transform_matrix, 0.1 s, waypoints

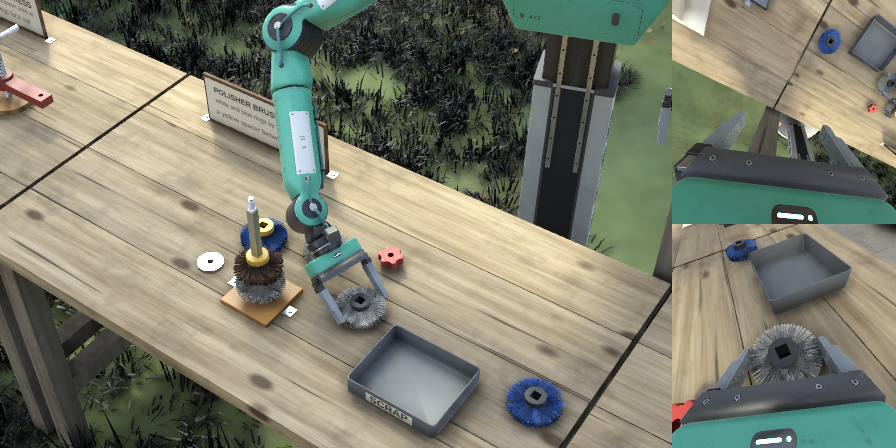R 565 -291 27, 43 67 -61, 84 -54 0, 96. L 475 250 486, 0 0 -100, 0 -100 0, 110. Camera 1862 149 1518, -69 -26 -68, -32 95 -3
right matrix: 0.332 0.840 0.429 0.565 0.512 -0.543 0.666 -0.291 0.792 -0.002 -0.610 0.027; gripper: 0.096
left matrix: 1.000 0.000 -0.002 0.475 0.000 -1.000 0.000 0.250 -0.002 0.000 -1.000 0.486; gripper: 0.110

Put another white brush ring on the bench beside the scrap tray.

right matrix: 0.334 0.841 0.426 0.565 0.511 -0.541 0.668 -0.291 0.792 -0.005 -0.610 0.019; gripper: 0.086
left matrix: 1.000 0.000 -0.001 0.475 0.000 -1.000 0.000 0.249 -0.001 0.000 -1.000 0.486
